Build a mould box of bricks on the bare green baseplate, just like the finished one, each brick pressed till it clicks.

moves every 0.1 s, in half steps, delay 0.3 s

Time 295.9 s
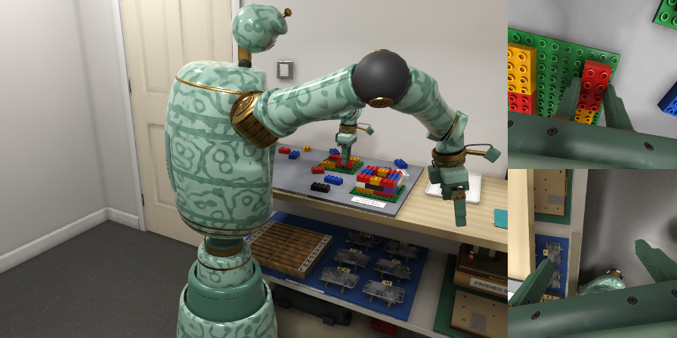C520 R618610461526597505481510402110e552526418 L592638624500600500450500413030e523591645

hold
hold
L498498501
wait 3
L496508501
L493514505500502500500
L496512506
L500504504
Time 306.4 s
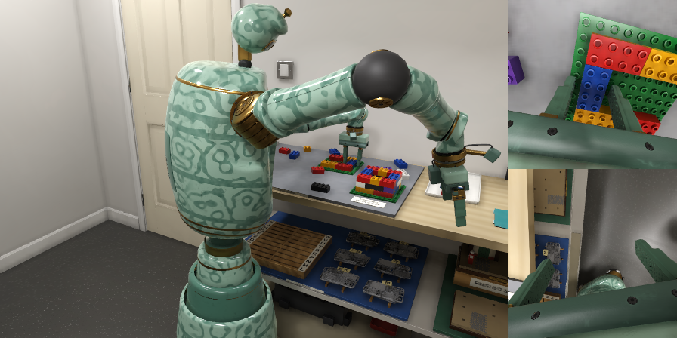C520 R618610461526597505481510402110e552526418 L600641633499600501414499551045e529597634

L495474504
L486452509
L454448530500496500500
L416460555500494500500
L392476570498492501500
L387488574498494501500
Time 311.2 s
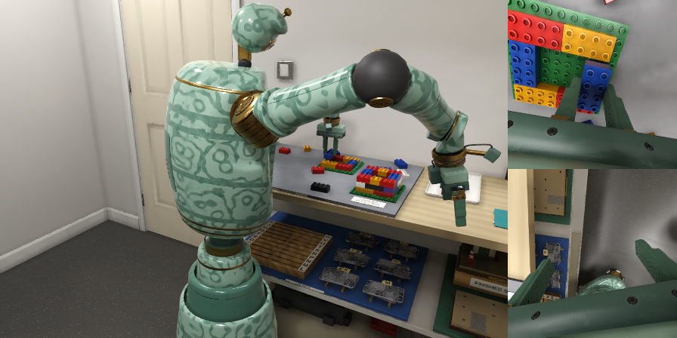C520 R618610461526597505481510402110e552526418 L580634645502600503414500551030e509595650

L495506493500500500500
L496502495497500503500
L499502498495500504500
L500502500
hold
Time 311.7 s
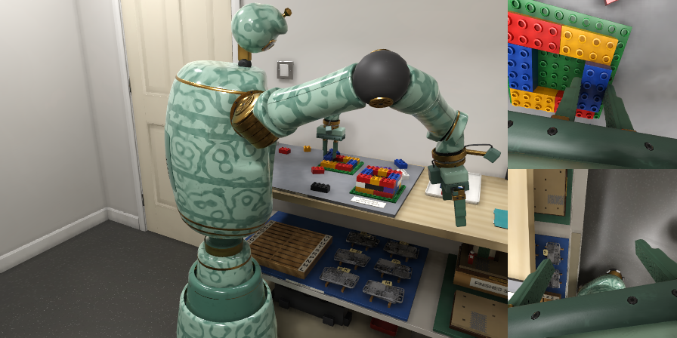C520 R618610461526597505481510402110e552526418 L579637645501600503414500551030e508597650

hold
L500498500
L500500500
L500506500
L498512501498500501500
L496514501
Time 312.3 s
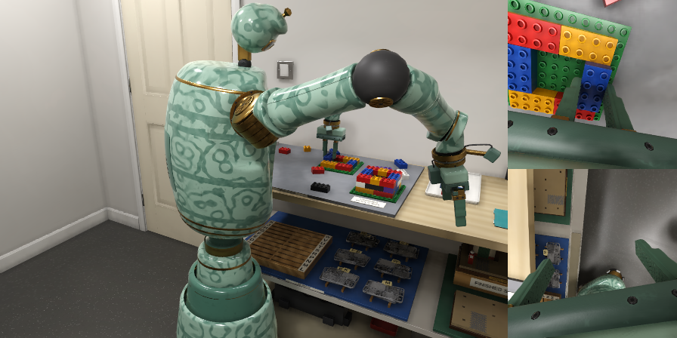C520 R618610461526597505481510402110e552526418 L579637645500600501414499551030e509597649

L496510501
L500506500
L504502499
L500502500
L494502502
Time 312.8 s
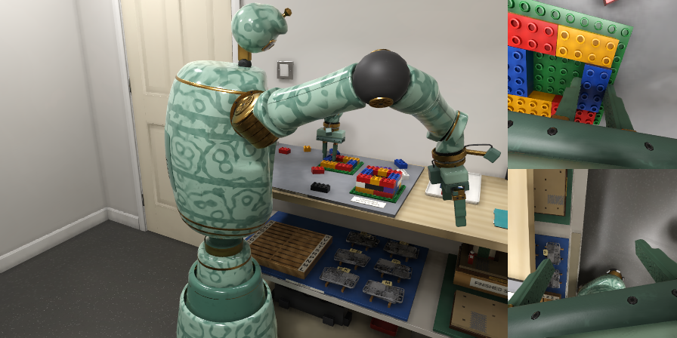C520 R618610461526597505481510402110e552526418 L579640645499600500414499551030e508598649

L494506502
L498514501
L500524500
L500530500
L500530500
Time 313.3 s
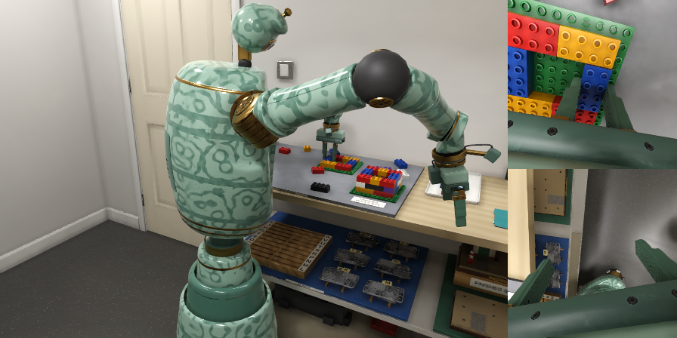C520 R618610461526597505481510402110e552526418 L579640645500600500414500551030e508598649

hold
hold
L498514501500500500500
L498502501e497506497
L498500501
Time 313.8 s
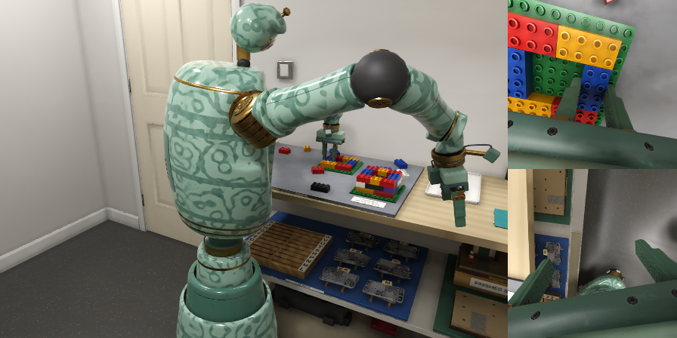C520 R618610460526597505481510402110e552526418 L579641645500600501414500551030e508599648

L498500501500500500515
hold
hold
hold
L500494500500500500508
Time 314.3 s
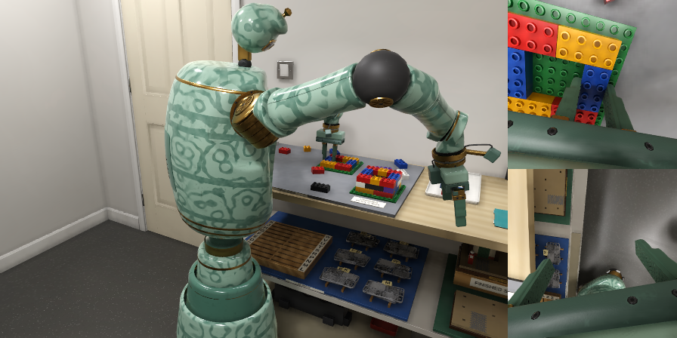C520 R618610461526597505481510402110e552526418 L579641645500600501414500551044e508599648

L498474501500498500500
L492454507500492500500
L473454536500468500500
L447464565500444500500
L427476591498438501500
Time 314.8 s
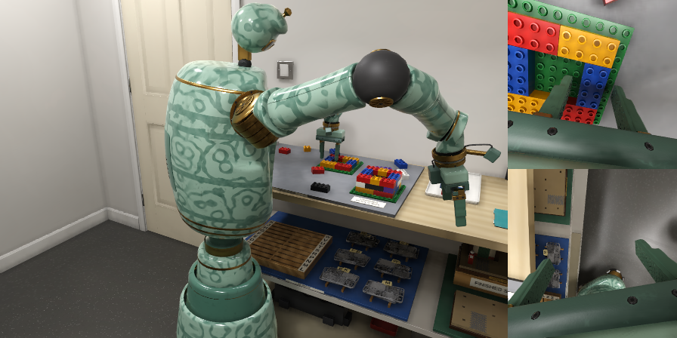C520 R618610461526597505481510402110e552526418 L579638645500600501413500550053e508598649

L417484604498444501500e415458542
L415490609500450500500e414458534
L415494609500454500500e421454527
L415496609500456500500e427450521
L413498609500456500500
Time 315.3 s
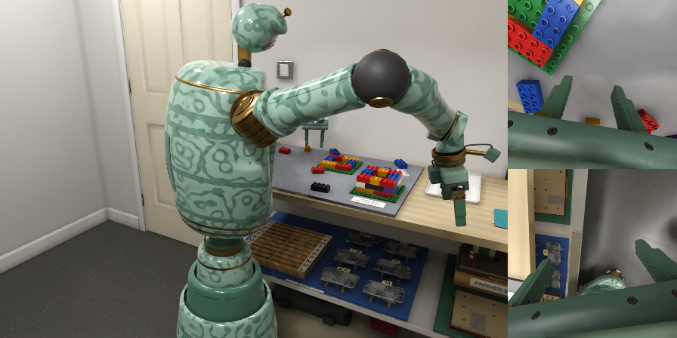C520 R618610461526597505481510402110e552526418 L563631666500600500400500506053e494587659

L413502609501458502500
L415504609501456502500e462468506
L416508608500454500500e475488501
L418512605500450500500e487500499
L424516593501448502500
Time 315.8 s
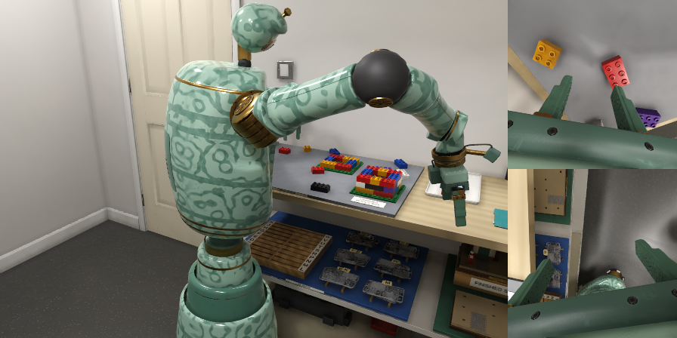C520 R618610461526597505481510402110e552526418 L541630694500600500406500467053e475574665

L437520577501450502500
L458522552501460502500
L477522530501474502500
L489514511501488502500
L497506503
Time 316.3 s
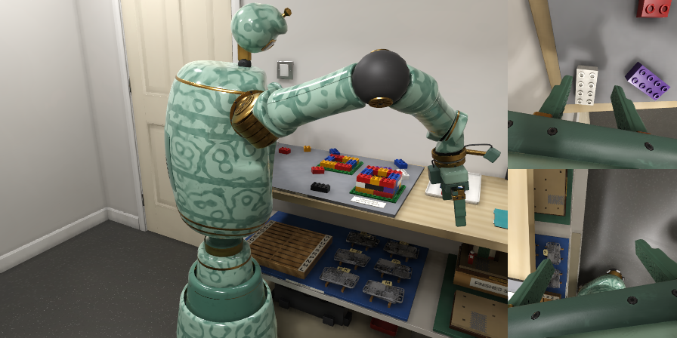C520 R618610461526597505481510402110e552526418 L522634718501600500429500429053e473573665

hold
hold
hold
L499500498
L499502498500500500496
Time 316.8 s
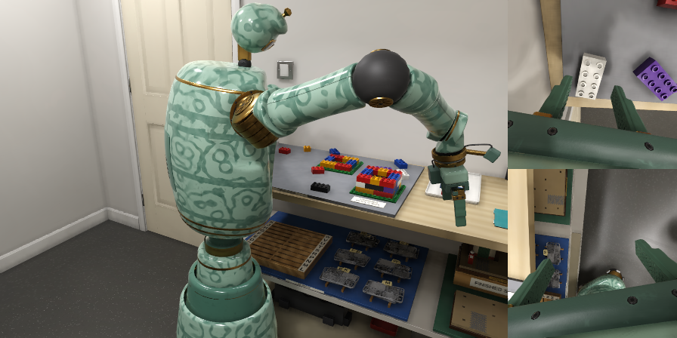C520 R618610461526597505481510402110e552526418 L520636721500600500435500424053e475574665

L501506497
L501514497
L499520498
L497522499
L500522500
L500518500
